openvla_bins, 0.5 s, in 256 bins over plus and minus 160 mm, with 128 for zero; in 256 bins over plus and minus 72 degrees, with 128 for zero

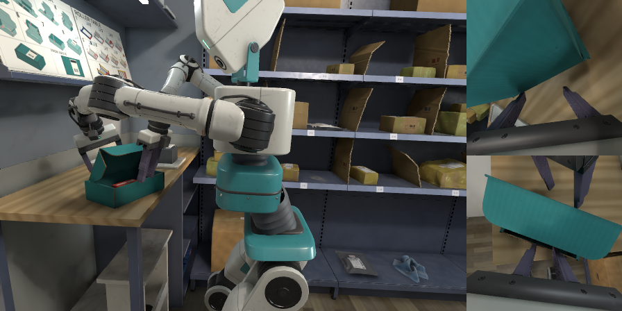R -296 69 863, -32 90 29, 26 -21 94, 42. L -449 56 937, 6 81 58, -79 39 -47, 98. Base. Camera 339, 4 -98 -21

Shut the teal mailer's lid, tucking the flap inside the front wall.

127 108 122 130 128 130 80 127 127 128 128 127 128 196 128 128 128
